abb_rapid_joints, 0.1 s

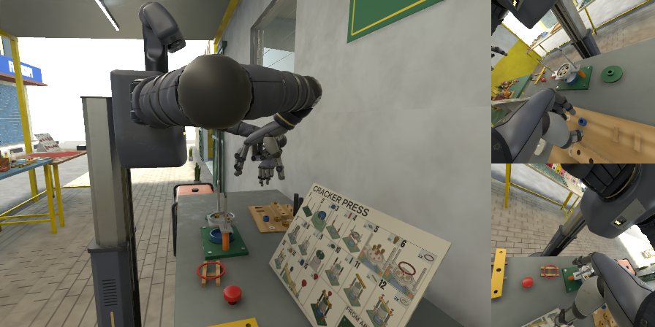R joints 88 72 -82 120 -51 97 89, 319 -266 332, 1 0 -100, -80 60 0, 96, tips 15 -12 123, 24 104 125, 6 106 125, -10 40 66, -21 39 59. L joints 77 47 -94 77 120 -87 -112, 483 250 169, 0 -2 -100, 74 68 -1, 18, tips 14 -24 125, 15 -69 125, 6 -44 74, -10 -40 66, -22 -39 60. Torso joints 850. Base. Camera 162 -871 466, 20 97 -17, 98 -20 1
T_ROB_R: MoveAbsJ [87.9,72.4,-82.4,120.4,-50.8,96.8,89.2], vmax, fine, tool0;
T_ROB_R: g_MoveTo 96.0;
T_ROB_R: Set_thumb [15.2,-12.1,122.6];
T_ROB_R: Set_index [23.8,104.3,124.8];
T_ROB_R: Set_middle [6.1,106.4,125.0];
T_ROB_R: Set_ring [-9.8,40.2,66.1];
T_ROB_R: Set_little [-21.0,39.1,59.4];
T_ROB_L: MoveAbsJ [77.1,46.7,-93.9,77.0,120.4,-87.4,-112.1], vmax, fine, tool0;
T_ROB_L: g_MoveTo 17.5;
T_ROB_L: Set_thumb [14.4,-24.1,124.7];
T_ROB_L: Set_index [15.1,-69.4,125.5];
T_ROB_L: Set_middle [6.3,-43.8,74.2];
T_ROB_L: Set_ring [-10.2,-40.3,66.0];
T_ROB_L: Set_little [-21.7,-38.8,59.6];
Set_torso [849.9];
Set_base [0.0,0.0,0.0];

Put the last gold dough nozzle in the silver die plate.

T_ROB_R: MoveAbsJ [87.9,72.3,-82.4,120.3,-50.8,96.9,89.1], vmax, fine, tool0;
T_ROB_R: Set_thumb [15.2,-12.2,122.6];
T_ROB_R: Set_index [23.6,105.3,123.9];
T_ROB_R: Set_ring [-9.9,40.1,65.2];
T_ROB_R: Set_little [-21.2,39.1,59.3];
T_ROB_L: MoveAbsJ [74.8,46.3,-92.9,69.4,121.1,-84.9,-111.2], vmax, fine, tool0;
T_ROB_L: Set_thumb [14.5,-24.0,124.6];
T_ROB_L: Set_index [14.9,-69.5,125.4];
T_ROB_L: Set_middle [6.2,-43.9,74.3];
T_ROB_L: Set_little [-21.2,-39.3,59.3];
